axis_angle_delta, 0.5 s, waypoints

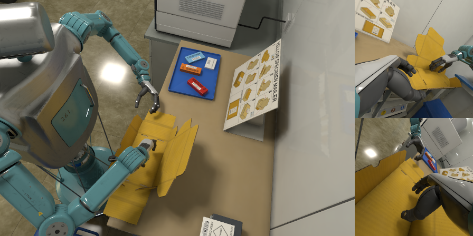R 409 -14 899, 10 0 -100, 8 100 1, 65, tips 15 7 124, 21 86 125, 4 87 125. L 318 212 903, -9 -96 -28, -100 9 0, 57, tips 15 -11 124, 21 -83 125, 4 -83 125. Base. Camera 570 -396 1843, -8 54 -84, 96 26 7

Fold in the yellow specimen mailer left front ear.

right position: 0.4 -0.1 -4.9; rotation: 0.64 -0.06 -0.77 0.3; gripper: 6.5; index: 0.0 0.0 0.0; middle: -0.1 0.0 0.0
left position: 0.0 0.0 0.0; gripper: 5.7; thumb: 0.0 0.0 0.0; index: 0.0 0.0 0.0
base: 0.0 0.1 0.0
